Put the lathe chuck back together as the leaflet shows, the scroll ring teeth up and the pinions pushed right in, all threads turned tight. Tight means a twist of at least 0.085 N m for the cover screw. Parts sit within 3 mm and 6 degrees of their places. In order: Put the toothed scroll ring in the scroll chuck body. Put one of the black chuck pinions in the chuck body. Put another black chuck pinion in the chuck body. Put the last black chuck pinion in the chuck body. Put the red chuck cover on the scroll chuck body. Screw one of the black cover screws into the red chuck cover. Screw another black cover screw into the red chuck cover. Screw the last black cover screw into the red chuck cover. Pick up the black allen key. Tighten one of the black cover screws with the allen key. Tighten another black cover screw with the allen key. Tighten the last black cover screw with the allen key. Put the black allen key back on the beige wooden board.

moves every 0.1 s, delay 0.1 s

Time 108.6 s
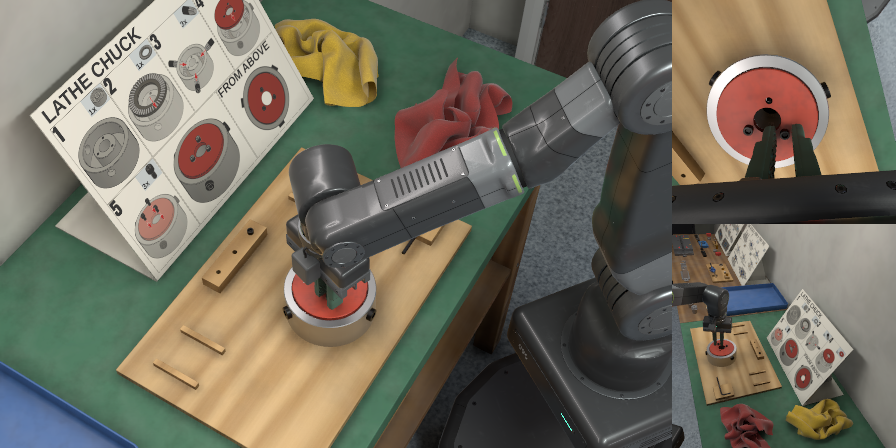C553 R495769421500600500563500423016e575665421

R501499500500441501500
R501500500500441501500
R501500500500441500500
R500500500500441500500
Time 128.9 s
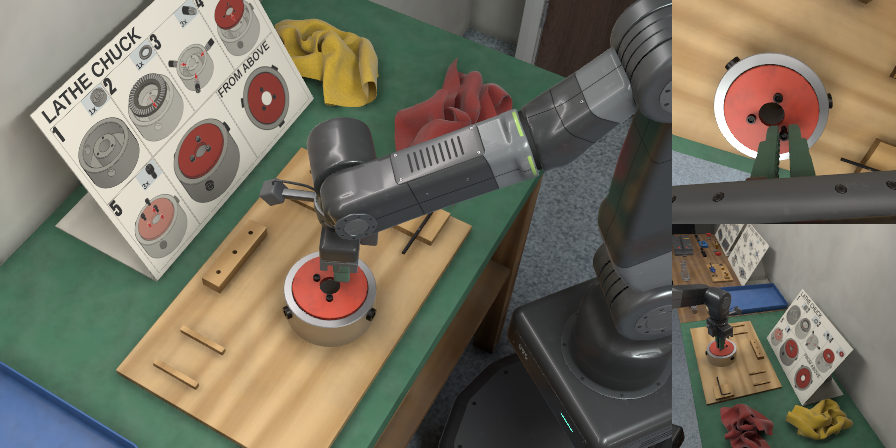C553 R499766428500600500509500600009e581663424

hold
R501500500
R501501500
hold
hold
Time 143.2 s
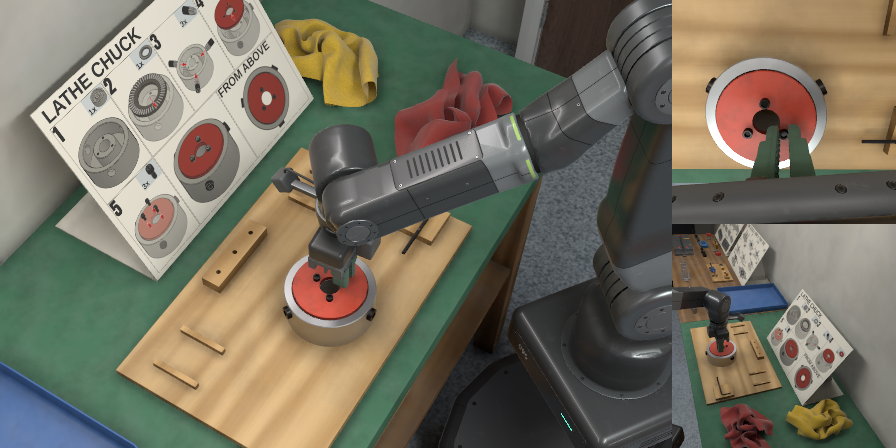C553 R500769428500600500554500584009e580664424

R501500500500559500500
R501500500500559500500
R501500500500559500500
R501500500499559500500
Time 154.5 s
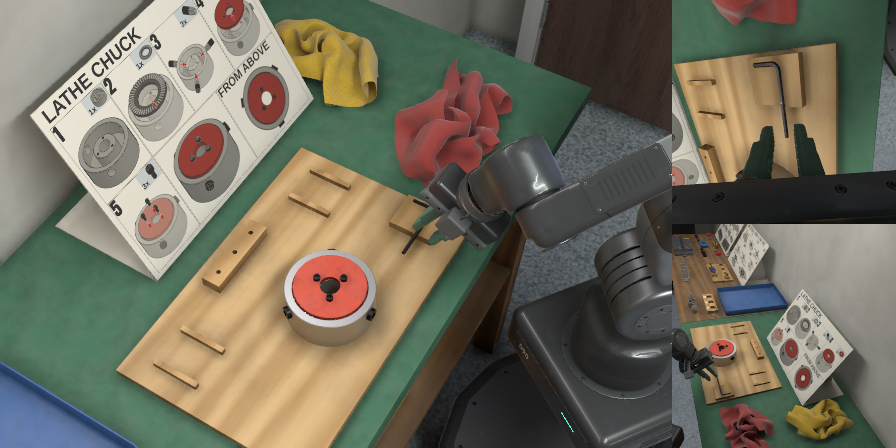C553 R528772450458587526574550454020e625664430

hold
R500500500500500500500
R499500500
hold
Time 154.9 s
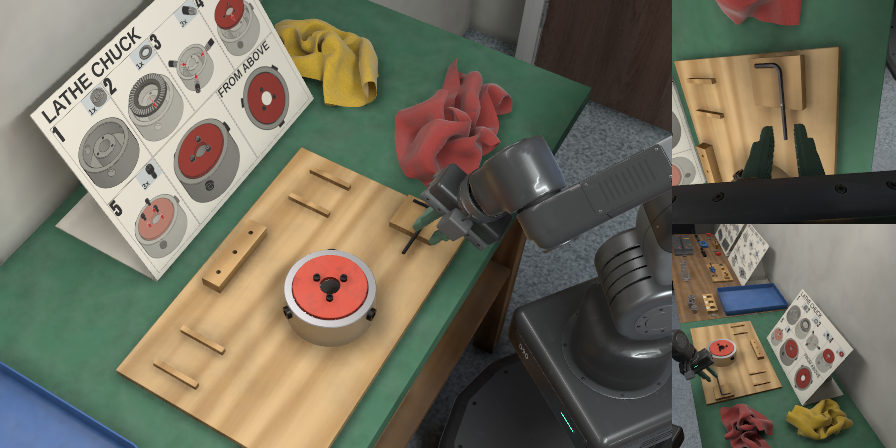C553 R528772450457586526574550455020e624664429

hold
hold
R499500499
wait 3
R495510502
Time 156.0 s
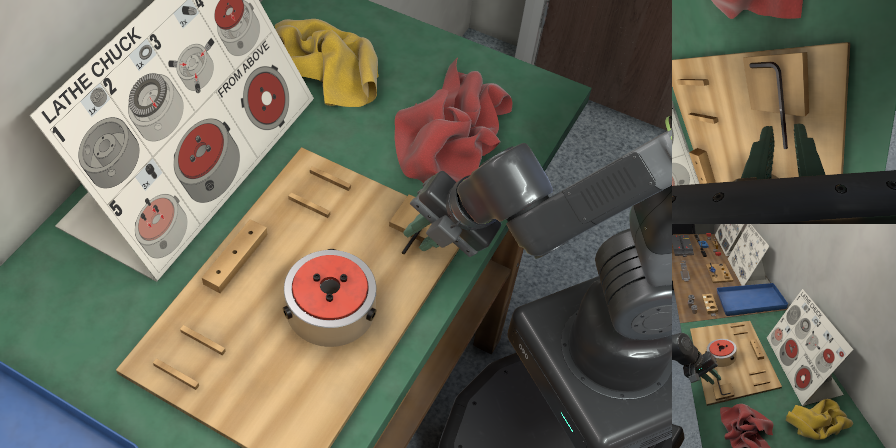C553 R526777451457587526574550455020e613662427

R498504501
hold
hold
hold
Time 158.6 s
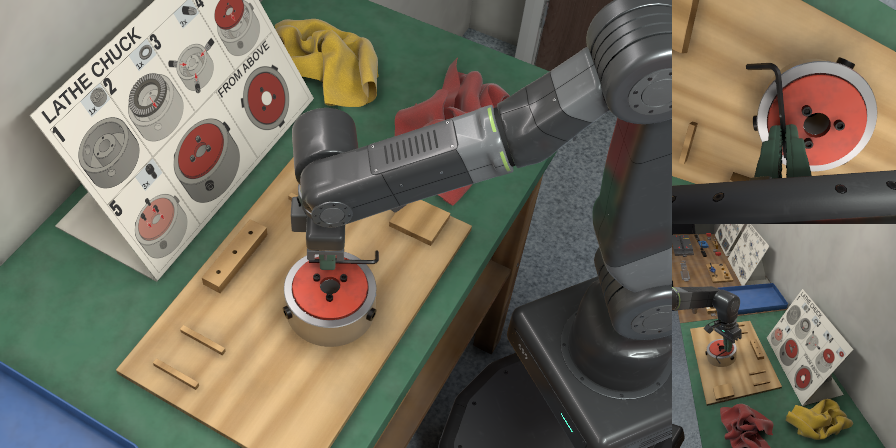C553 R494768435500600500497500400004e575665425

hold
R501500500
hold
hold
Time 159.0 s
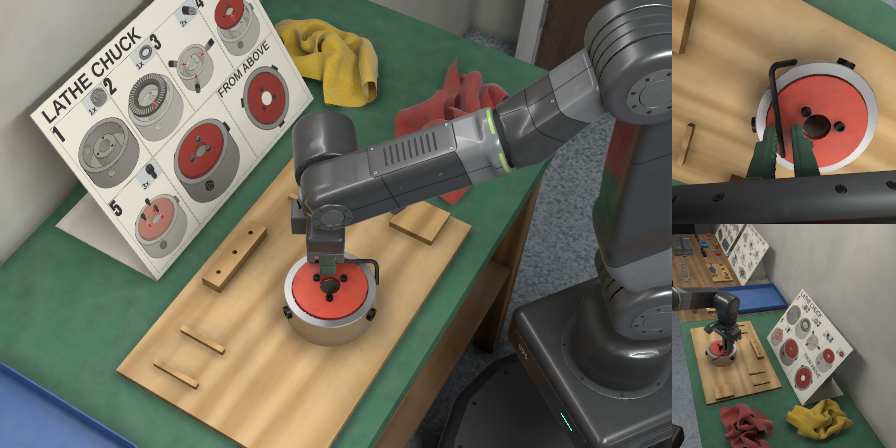C553 R494769434500600500497500400014e574665424

hold
hold
hold
R501499500
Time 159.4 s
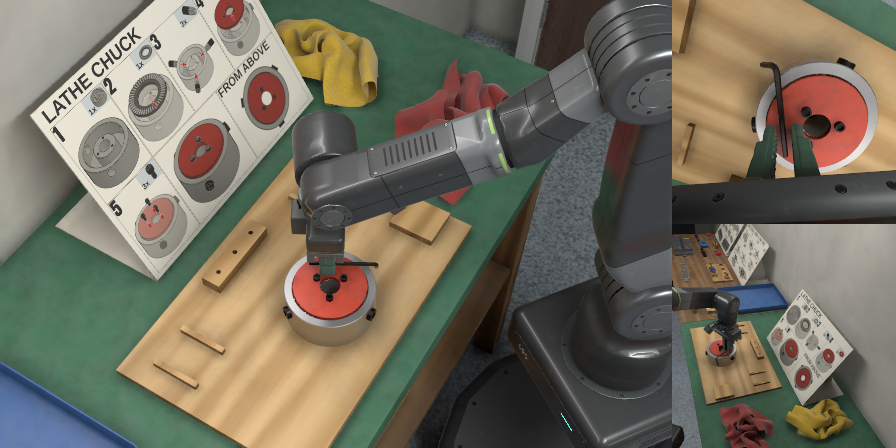C553 R494769434500600500497500400014e574665424

hold
hold
hold
hold
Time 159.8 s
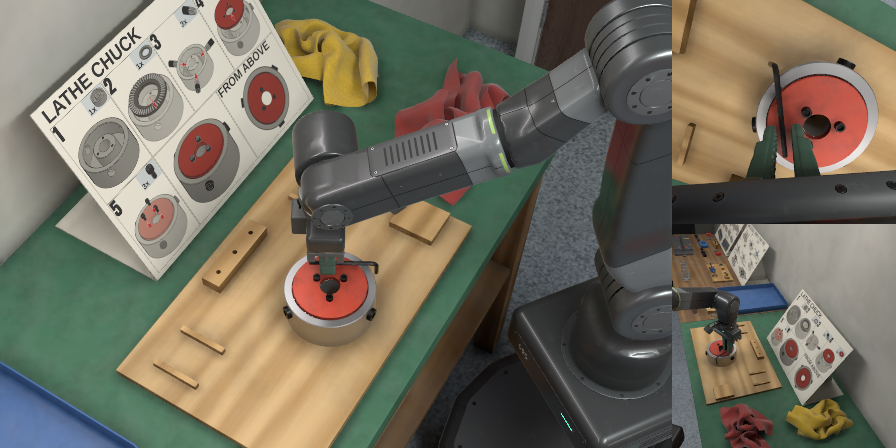C553 R494769434500600500497500400014e574665424

hold
R505495500
R511492500
R521493500
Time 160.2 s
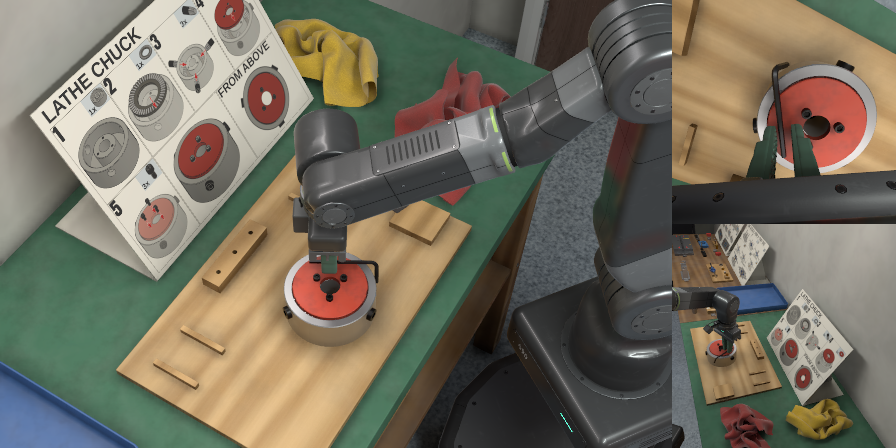C553 R495768434500600500497500400014e575665425

R530498500
R532501499
R527502499
R516505500
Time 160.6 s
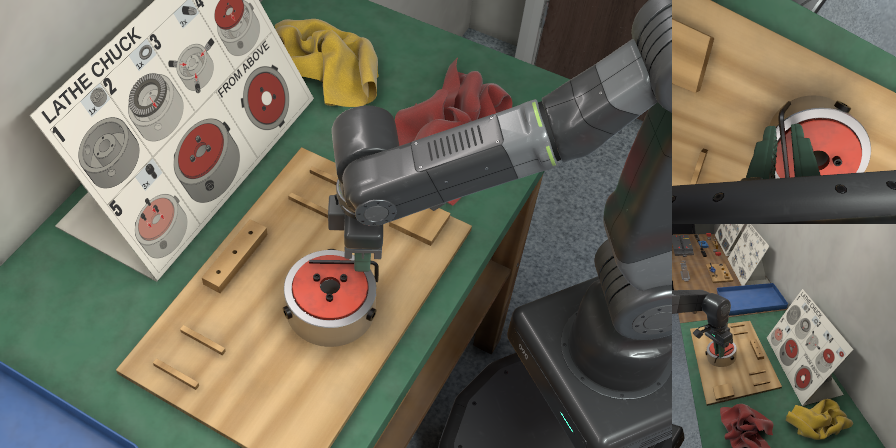C553 R507767434500600500497500400014e586663425

R506507500
R501506500
R500503500
hold
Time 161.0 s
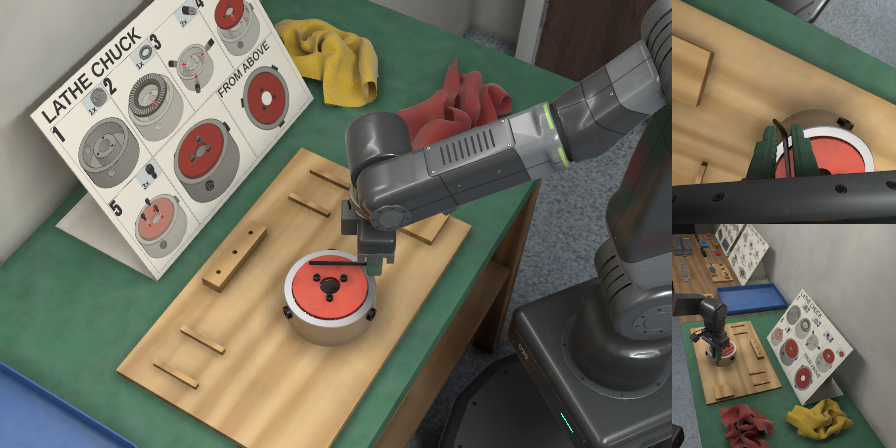C553 R510770434500600500497500400014e588662425

hold
R500500500500500500494
hold
hold
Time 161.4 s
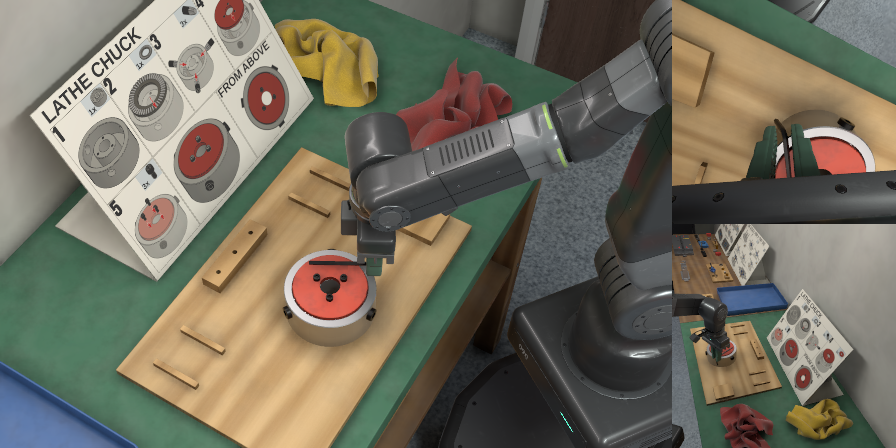C553 R510770434500600500497500400014e588662425

hold
hold
hold
hold
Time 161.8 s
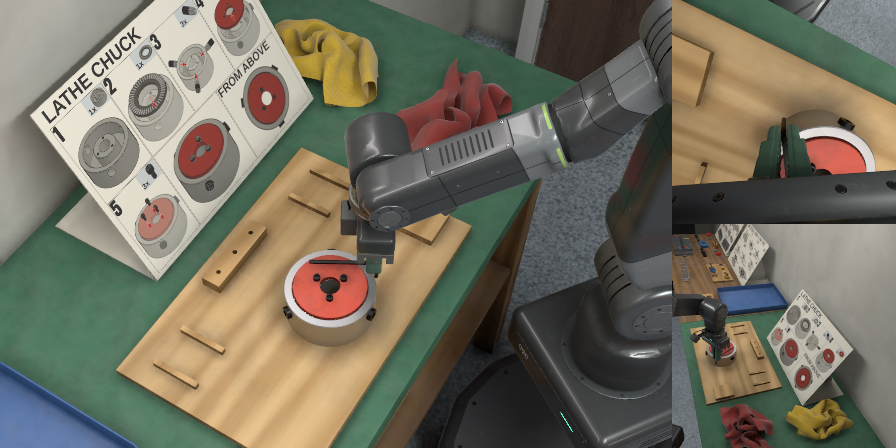C553 R510770434500600500497500400006e588662425

hold
R501499500500500500494
hold
hold
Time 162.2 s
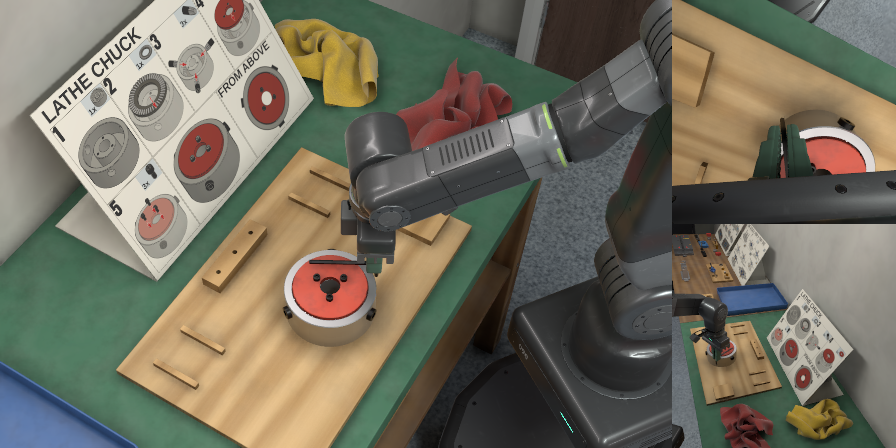C553 R510770434500600500497500400006e588662425

hold
hold
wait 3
R500491499
R500482499500498500500
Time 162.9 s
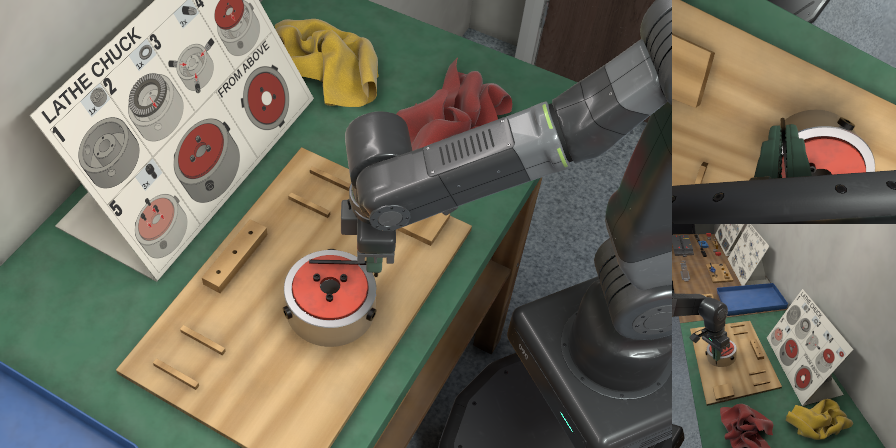C553 R510770434500600500497500400004e588662425

R497479497500485500500
R493481495500470500500
R489486493500460500500
R489491493500456500500
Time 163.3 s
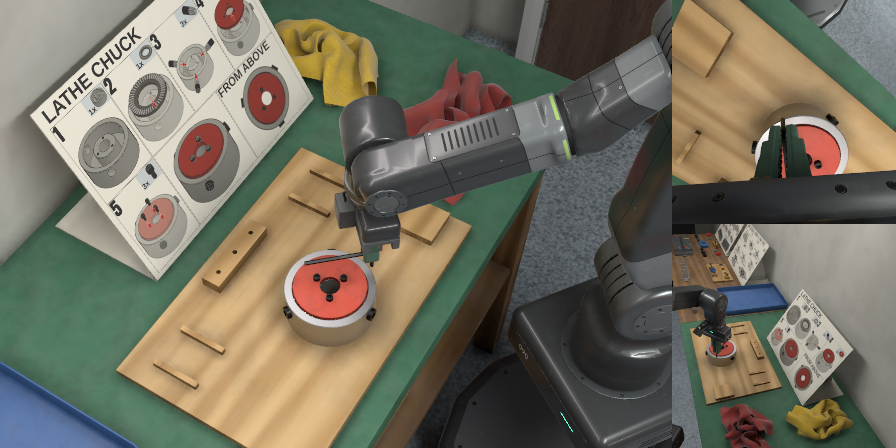C553 R508761433500600500527500404004e591662426

R489495492500455500500
R489496492500455500500
R489497492500456500500
R490497493500459500500
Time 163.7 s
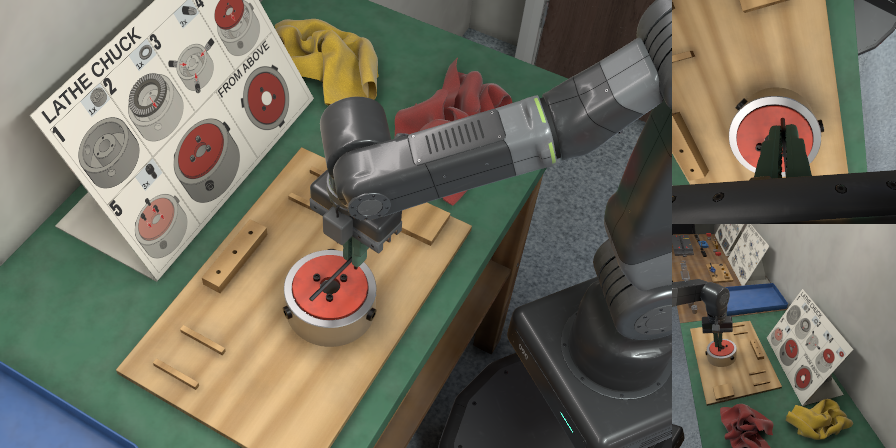C553 R503759430500600500582500442004e587662425

R493497495500469500500
R495498497500479501500
R498499498500489501500
R500499499500496500500
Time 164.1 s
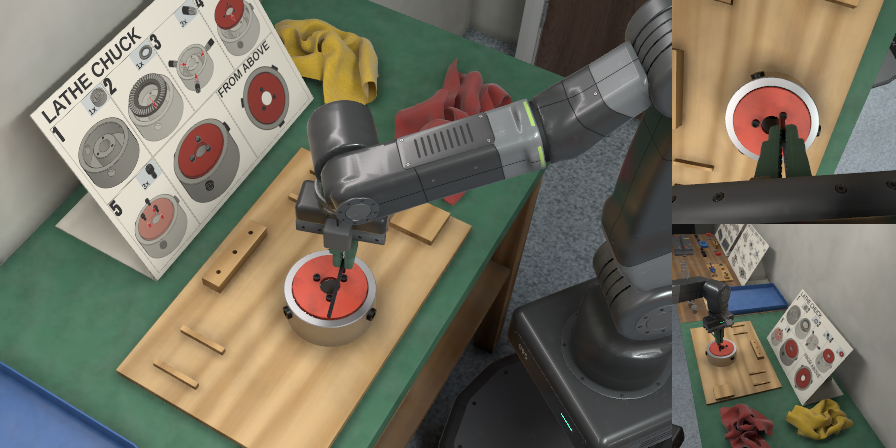C553 R499758428500600500598500480004e584663424

hold
hold
hold
R501502500500492500500
R501504500500484500500
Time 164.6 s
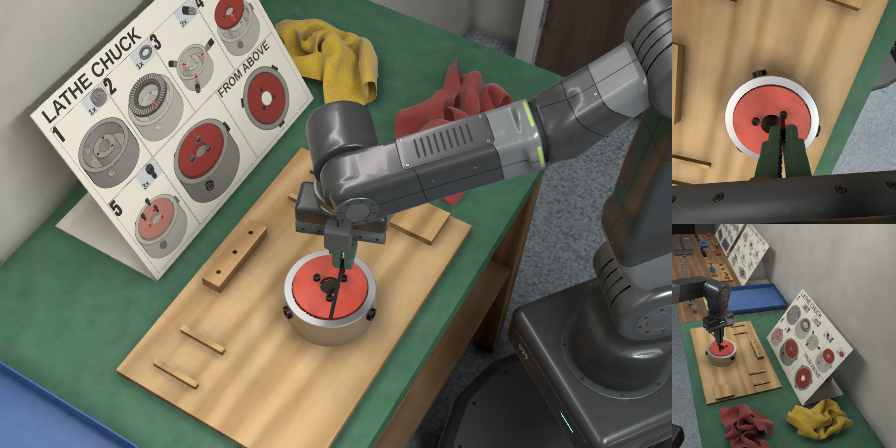C553 R499758427500600500598500482004e584663424

R501505500500480500500
R502505500500481501500
R502505500500487501500
R501504499
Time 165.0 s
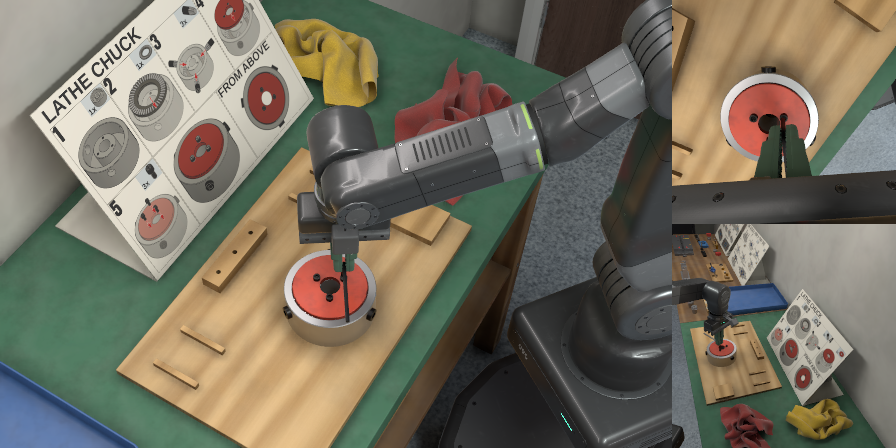C553 R500760428500600500600500508004e584663424

R500504499500499500500
R500504500500503500500
R500503500499521500500
R499502500499541500500
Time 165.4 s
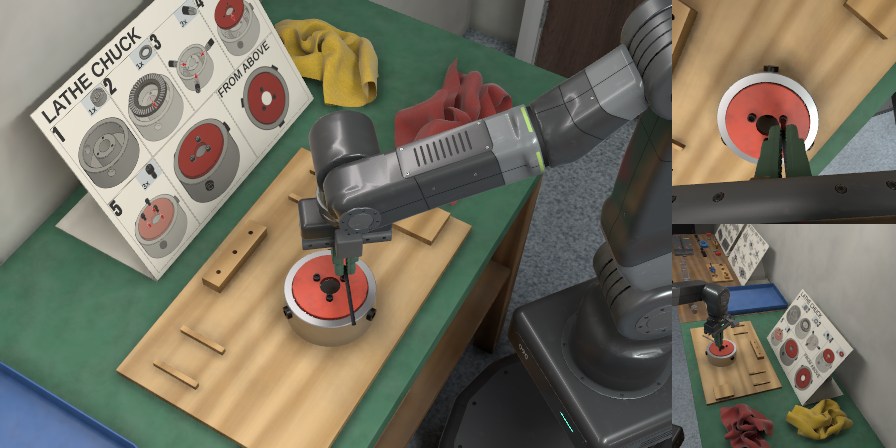C553 R500762427500600500599500512004e583663424

R499502500500550499500
R499502500500552499500
R499502500500552500500
R499502501500552500500
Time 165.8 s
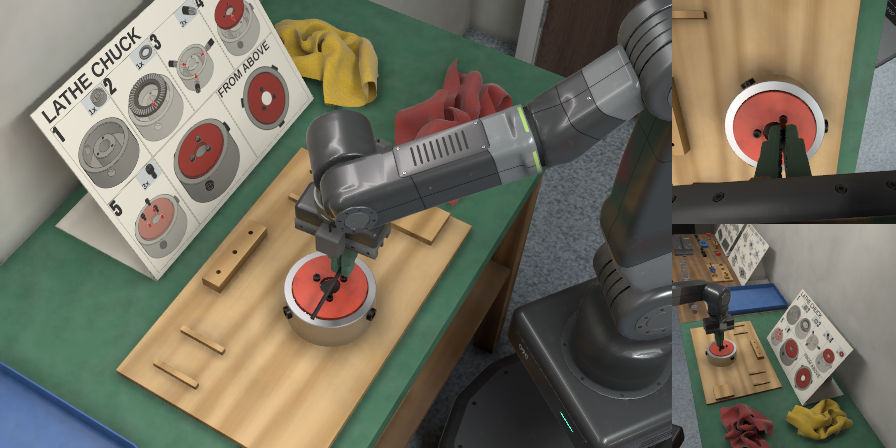C553 R499762427500600500590500456004e582663424

R499502501500552500500
R499502501500552500500
R500502501500552500500
R500502501499552500500
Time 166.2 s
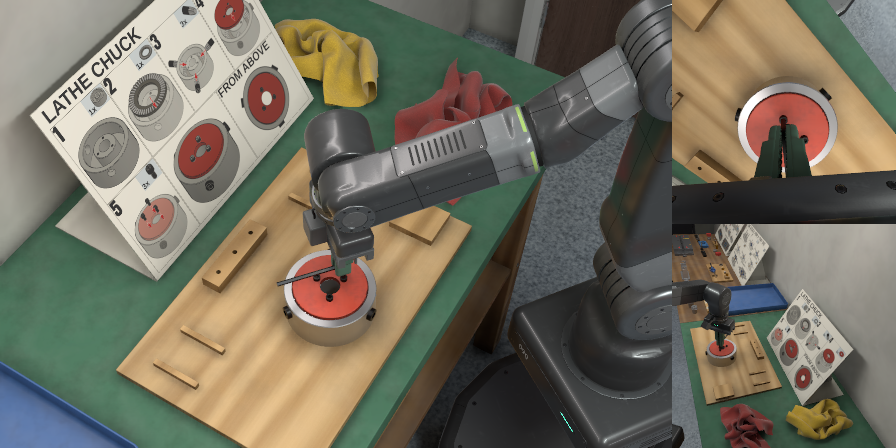C553 R499762428500600500524500403004e582663424

R500502501499552500500
R501502501500551500500
R501502501500546500500
R501502501500540500500
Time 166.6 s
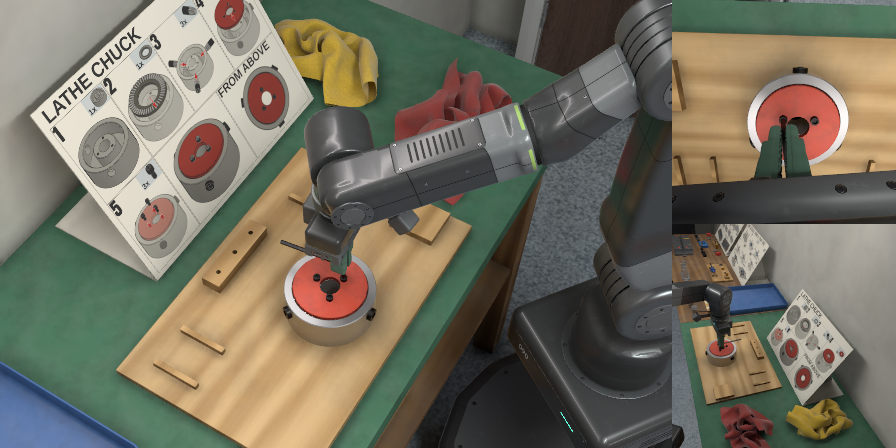C553 R499762429500600500458500409004e582663424

R501502501500534500500
R501502500500529500500
R501502500500524500500
R501502500500519500500
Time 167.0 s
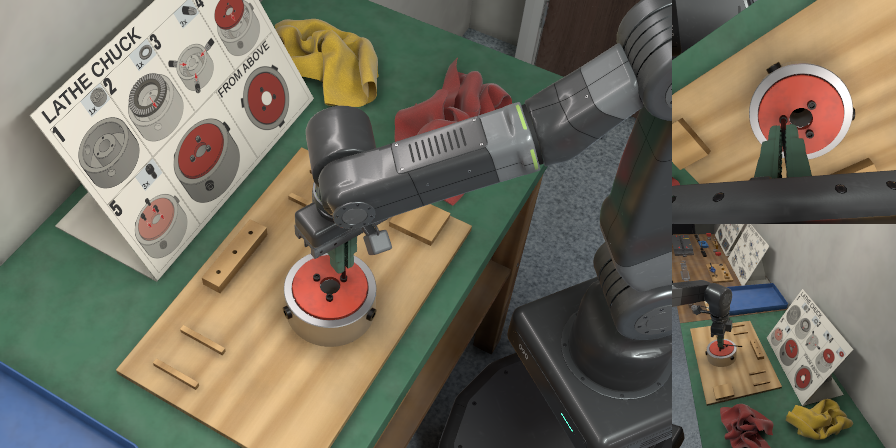C553 R499762429500600500414500448004e582663424

R500502500499511500500
hold
R500502500500502500500
hold
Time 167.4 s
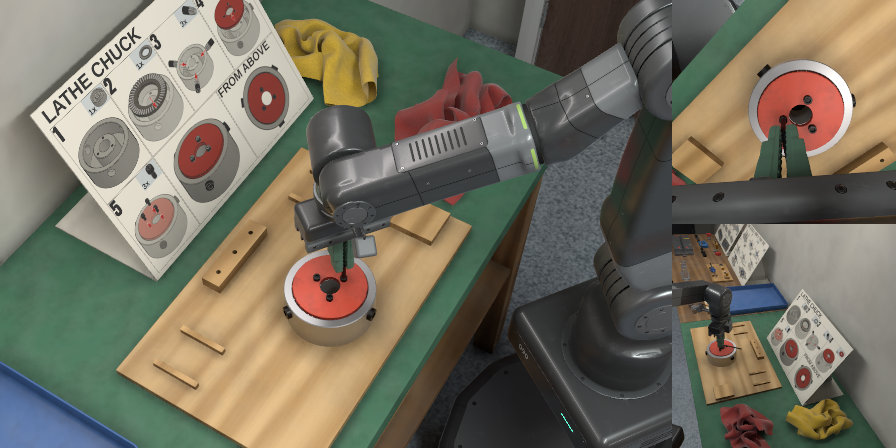C553 R499762429500600500407500463005e582663424

hold
R500500500500492500500
R500498500500482500500
R499494499500480500500
R499490498500480501500
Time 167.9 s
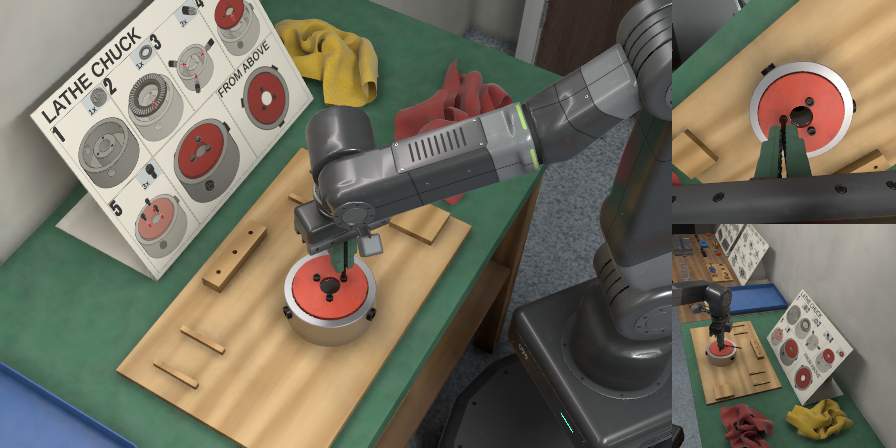C553 R499762429500600500411500455004e582663424

R499492496500470501500
R499495494500459500500
R498498493500453500500
R497499493500452500500
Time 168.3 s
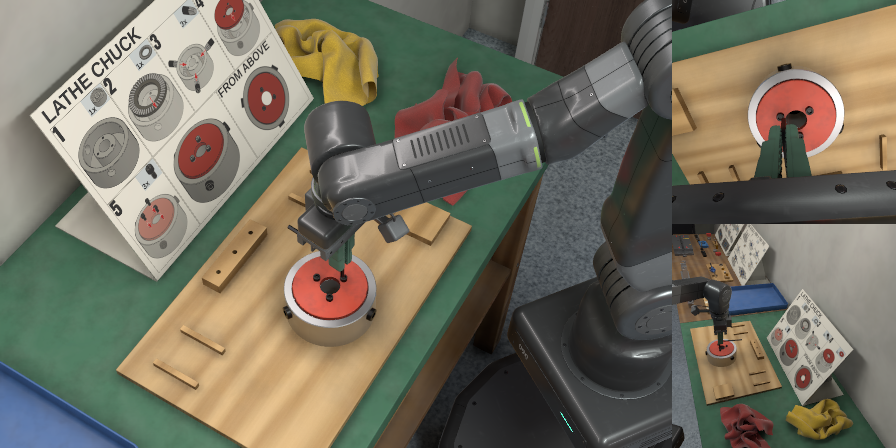C553 R498759428500600500443500418004e583663424

R497499493500452500500
R498499494500451500500
R498499494500451500500
R498499493500451500500
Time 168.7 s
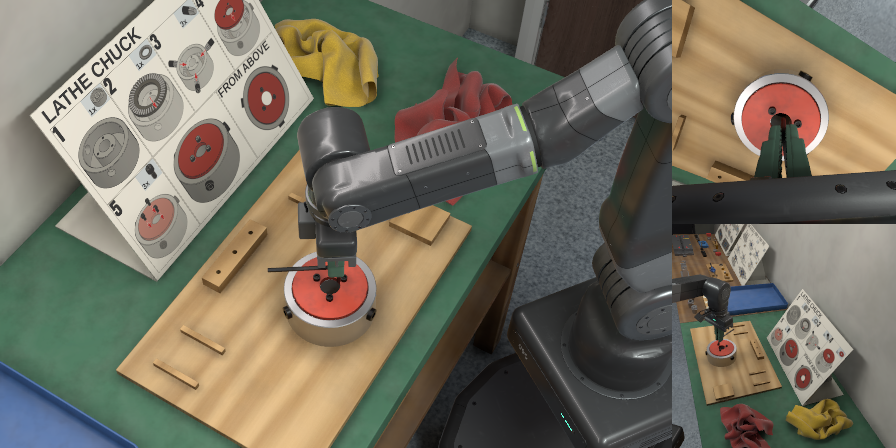C553 R497758425500600499513499401004e582663423

R498499493500451500500
R498499494500451501500
R498499494500452501500
R498499494500455501500
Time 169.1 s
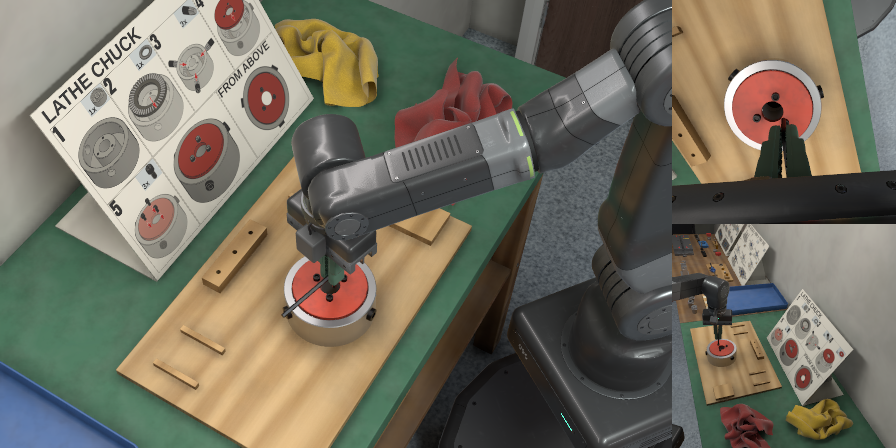C553 R496758422500600499570499429004e581663423

R498500495500464500500
R499500497500475500500
R500499498500487500500
R501499499500495500500
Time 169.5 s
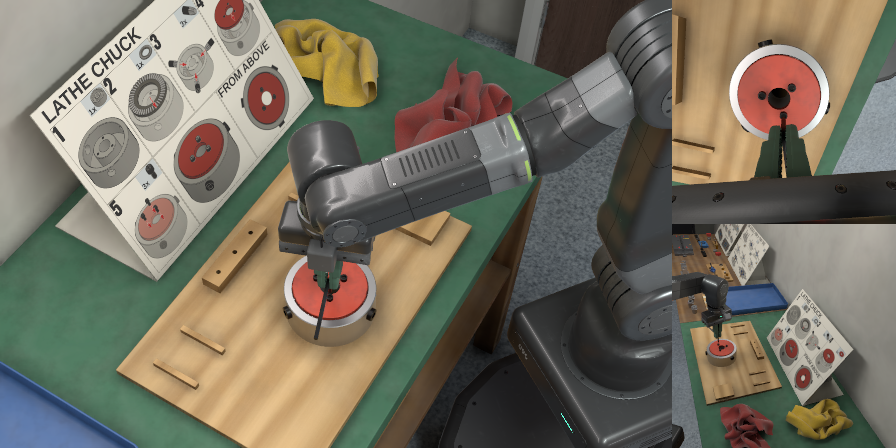C553 R495758420500600500599500484004e580664422

hold
hold
hold
R501503501500507501500
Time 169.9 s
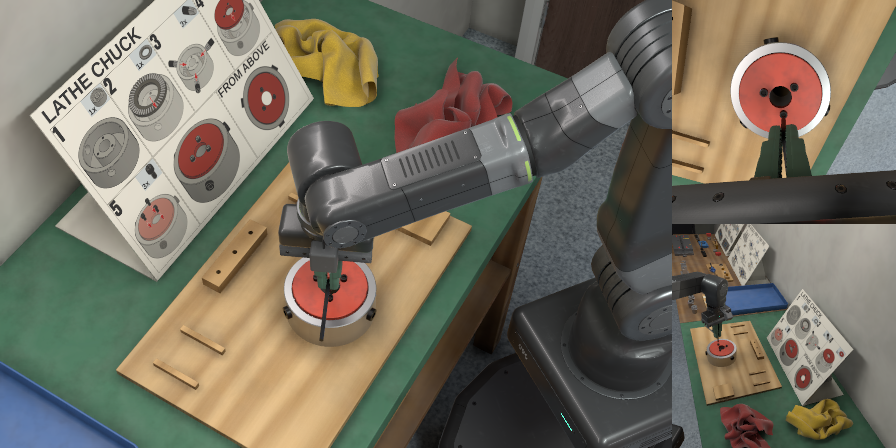C553 R495758420500600500599500489004e580664422

R501507501500513501500
R500508501500511500500
R500506500500506500500
R501505500
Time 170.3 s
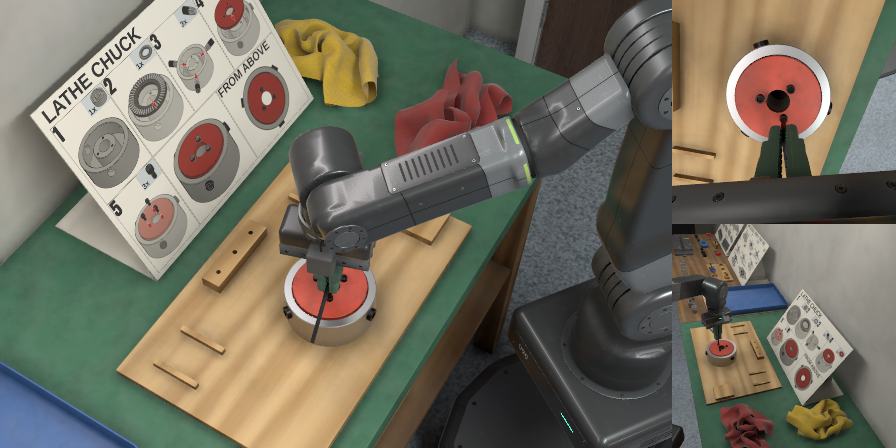C553 R495761420500600500597500475004e579664422

R501505500500504500500
R500503501500521500500
R500502501500541500500
R500502501500550500500
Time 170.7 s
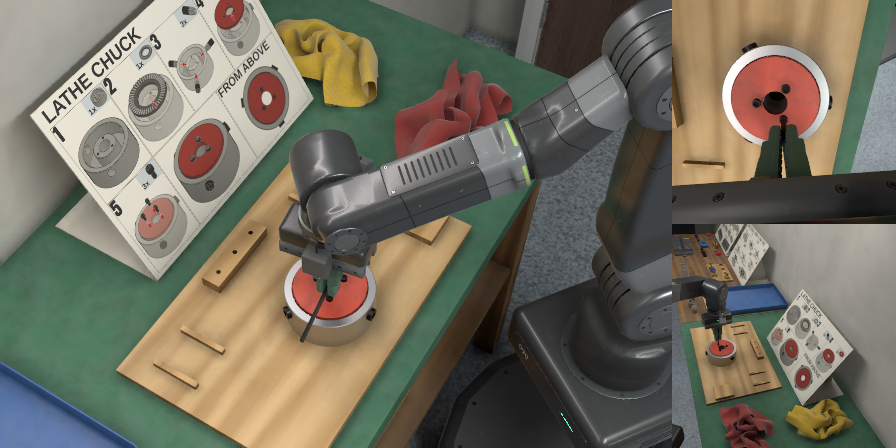C553 R494762420499600499592500462004e579664422

R500502501500551499500
R500502502500551499500
R500502502500552500500
R501502502500552500500
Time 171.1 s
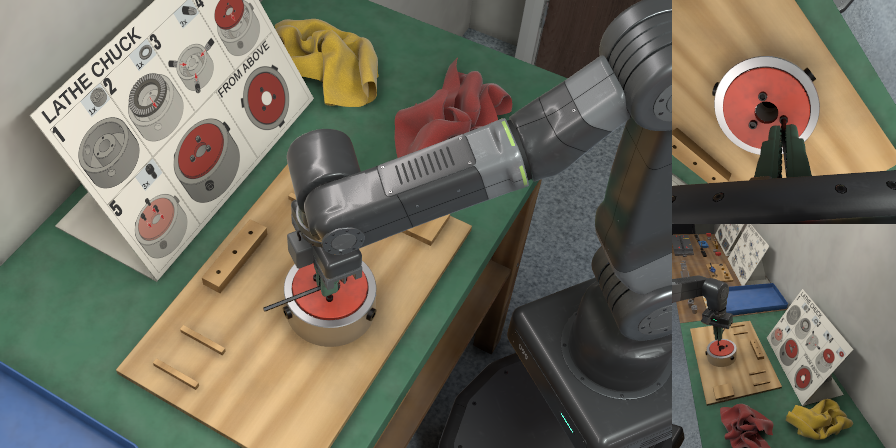C553 R494762420500600500532500405004e578664422

R501502502500552500500
R501502502500552500500
R501502502500552500500
R502502502500551500500
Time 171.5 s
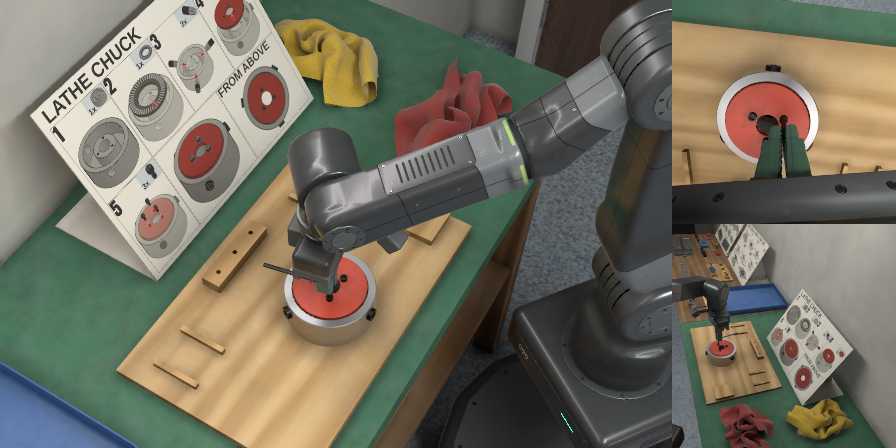C553 R494762421499600500457500410004e578664422

R502502501500550500500
R502502501500546500500
R502502501500540500500
R502502501500534500500
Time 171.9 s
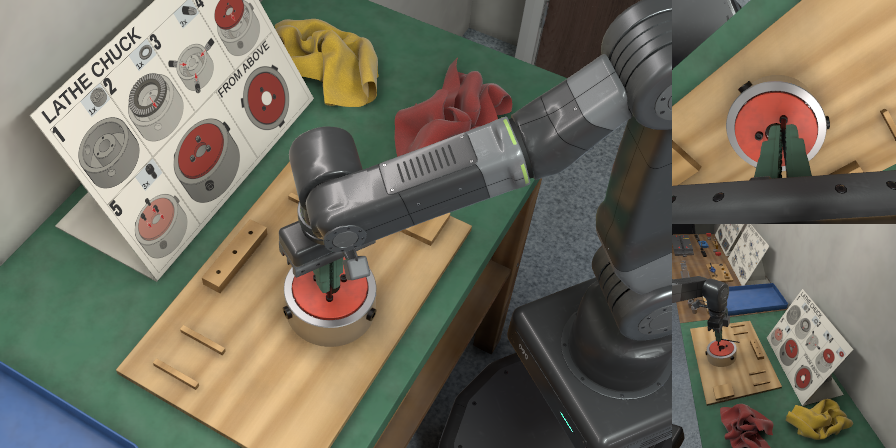C553 R494762421499600500409499459004e579664422

R502502501500529500500
R502502500499523500500
R502502500499518500500
R502502500500512499500
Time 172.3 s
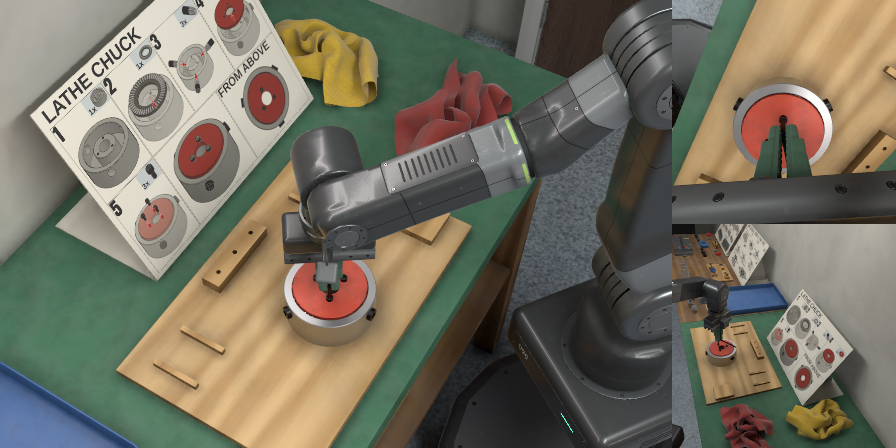C553 R495762421499600500400499496005e579664422

hold
hold
R501500500500490500500
R501498500500480500500
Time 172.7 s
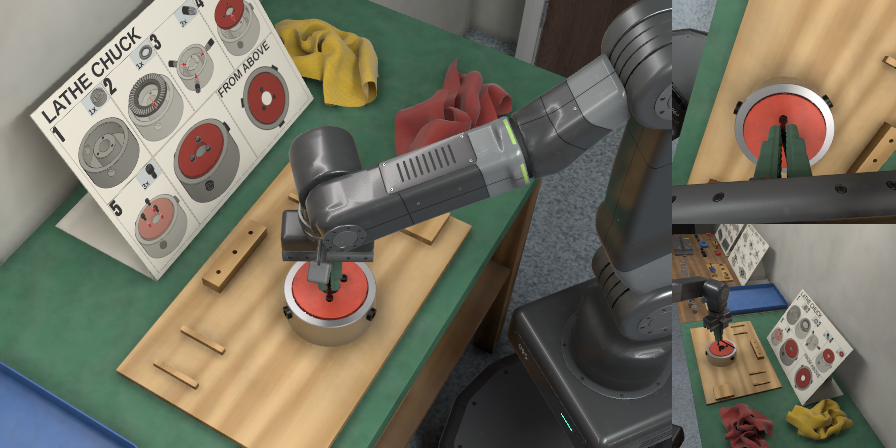C553 R495762421500600500400500500005e579664422

R500494501500479500500
R500490502500480500500
R499492502500471500500
R498495503500460500500
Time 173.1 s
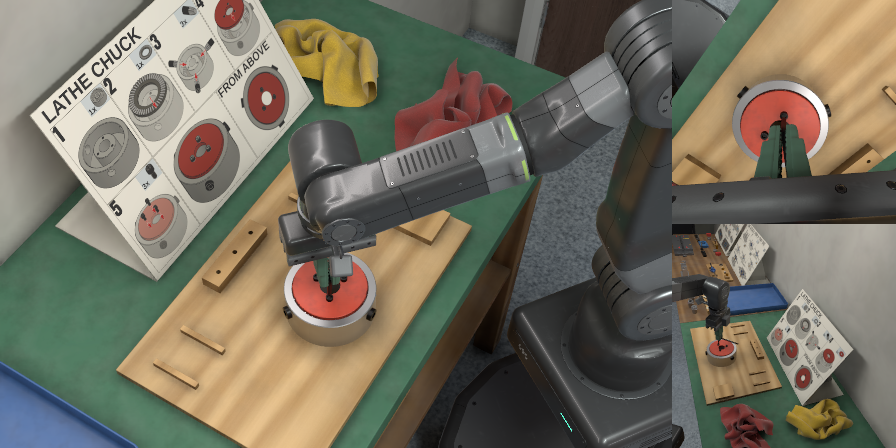C553 R494759422500600500406500467004e579664422

R498498504500454500500
R498499504500453500500
R498499503500453500500
R498499503501452500500
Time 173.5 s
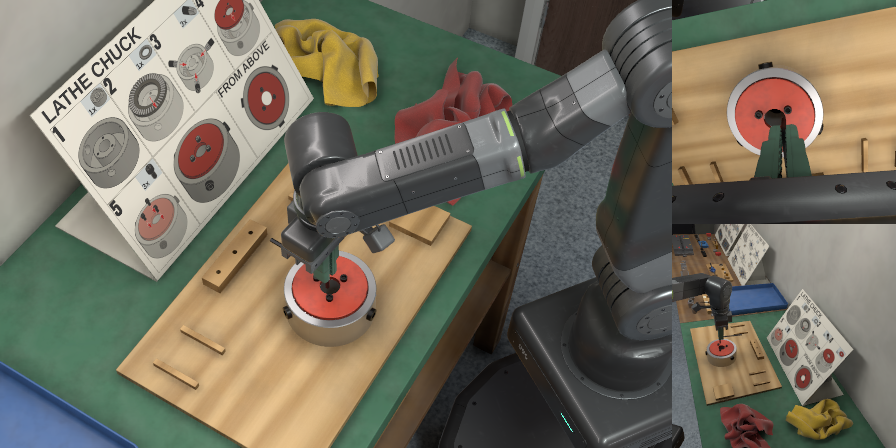C553 R493759423500600500440500420004e579664423

R498499504501452500500
R498499504500452500500
R498499504500452500500
R498499504500453500500
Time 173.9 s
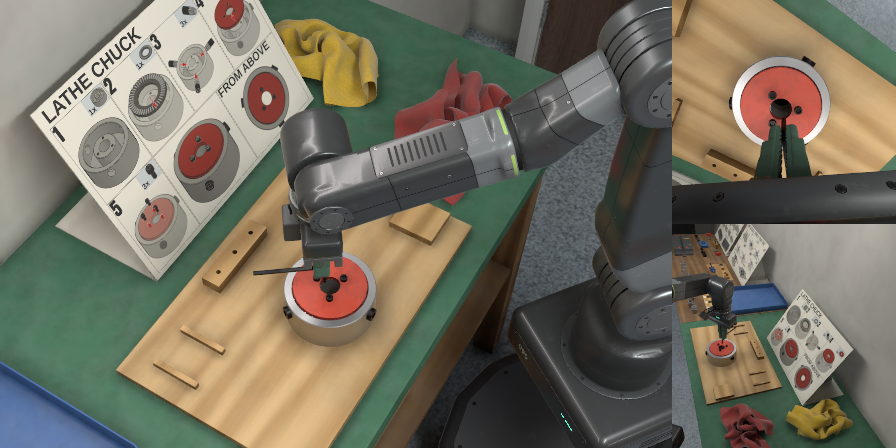C553 R492758425500600500518500402004e578664423

R498499504500453500500
R499499503500452501500
R499499503500453501500
R499499503501456500500
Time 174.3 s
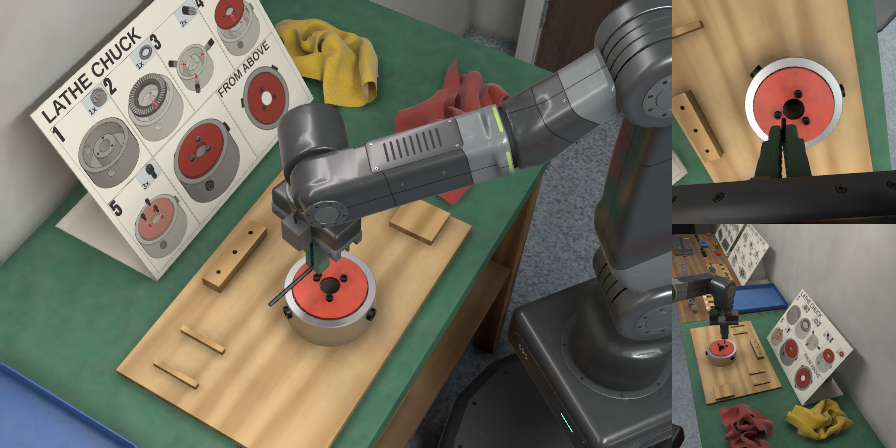C553 R491758427500600500578500437004e577664423

R498500503501465500500
R499500502500476500500
R500499501500487500500
R501499500500495500500
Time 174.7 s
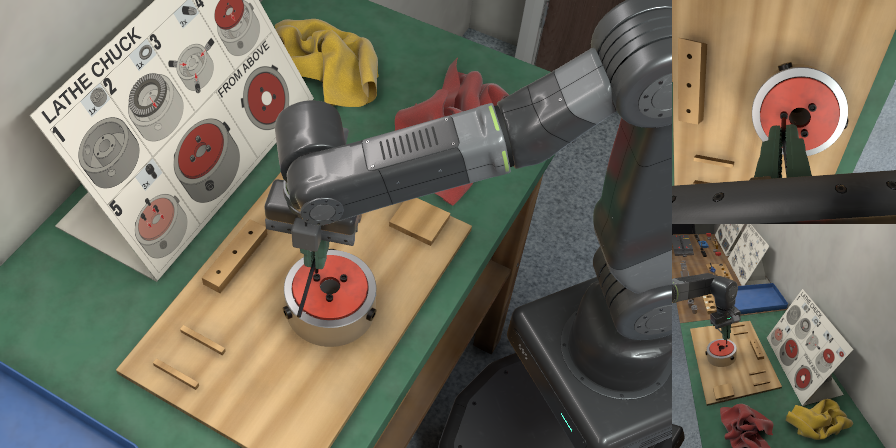C553 R490758428500600500598500479004e576665423

hold
hold
hold
R501502500500490500500
R501506500500481500500
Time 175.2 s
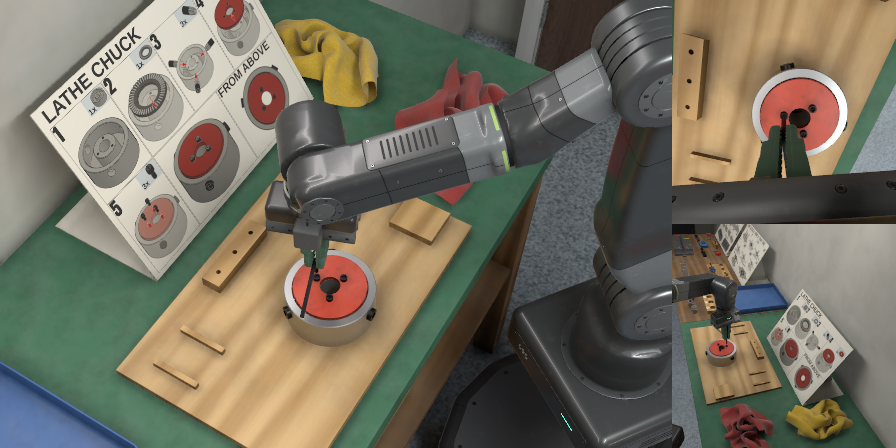C553 R490758428500600500598500483004e576665423

R501507499500483500500
R501506499500489500500
R501506500500494500500
R501505500500502500500
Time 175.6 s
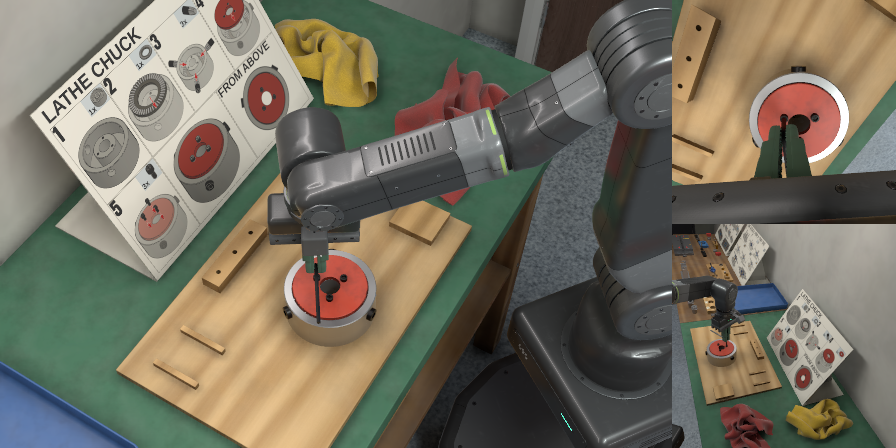C553 R490761428500600500600500504004e575665423

R500503500500522500500
R500502500500541500500
R499502500499549500500
R499502501499551500500
